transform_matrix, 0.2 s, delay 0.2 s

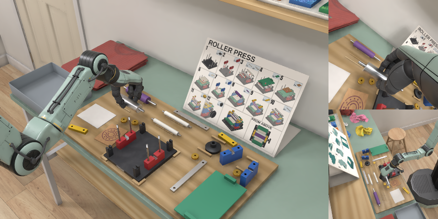R 618 246 139, 1 1 -100, 97 24 1, 25, tips 19 33 148, 30 78 150, 8 78 149, -14 52 68. Base. Camera 174 -765 965, 40 67 -62, 84 -54 -4
matrix: -0.238 0.971 0.011 0.618 0.971 0.238 0.007 0.246 0.004 0.012 -1.000 0.139; gripper: 0.025; thumb: 0.019 0.033 0.148; index: 0.030 0.078 0.150; middle: 0.008 0.078 0.149; ring: -0.014 0.052 0.068
base: 0.000 0.000 0.000

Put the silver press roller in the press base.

matrix: -0.239 0.971 0.004 0.593 0.971 0.239 0.001 0.160 0.000 0.004 -1.000 0.177; gripper: 0.010; thumb: 0.023 0.067 0.136; index: 0.028 0.059 0.144; middle: 0.007 0.063 0.142; ring: -0.013 0.052 0.068
base: 0.000 0.000 -0.001
